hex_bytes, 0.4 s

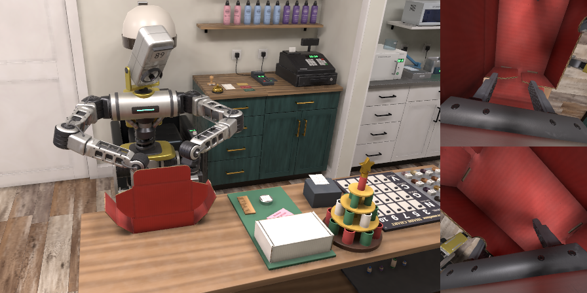R -234 886 1228, 19 98 2, -30 8 -95, 75. L -86 829 1209, 1 100 -4, -20 4 98, 63. Base. Camera 906, 1 44 90, 100 -3 0

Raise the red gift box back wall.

8008008008008008005158337FC8118008008006AF800800800
